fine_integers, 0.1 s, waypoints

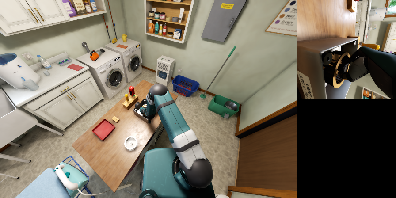R 587 241 76, 65 -27 -71, 30 95 -9, 13, tips 16 27 124, 16 66 125, 7 44 65. Base. Camera 16 178 955, 63 4 -78, 6 -100 0
58735,24117,7600,3147,23495,-2541,1269,1633,2741,12410,1553,6596,12535,687,4424,6537,0,0,0

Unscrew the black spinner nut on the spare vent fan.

58680,24098,7655,3238,23521,-2488,0,1620,3794,12106,1711,5320,12142,682,4409,6472,-5,0,4
